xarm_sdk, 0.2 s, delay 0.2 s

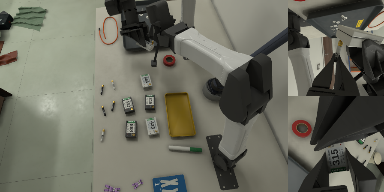R 292 -211 940, -12 66 -74, 47 70 55, 44. L 250 -227 972, -12 -86 -49, 93 -27 26, 8. Camera 355 299 1477, -3 -42 -90, -99 12 -2
right.set_servo_cartesian([292.4, -210.5, 940.1, 143.6, -23.2, 162.3])
right.set_gripper_position(501)
left.set_servo_cartesian([249.5, -227.1, 972.5, 152.0, 56.4, 49.6])
left.set_gripper_position(86)

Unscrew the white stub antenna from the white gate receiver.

right.set_servo_cartesian([290.9, -212.1, 938.9, 143.9, -23.9, 161.7])
right.set_gripper_position(387)
left.set_servo_cartesian([247.8, -227.9, 971.8, 149.2, 56.3, 47.1])
left.set_gripper_position(0)
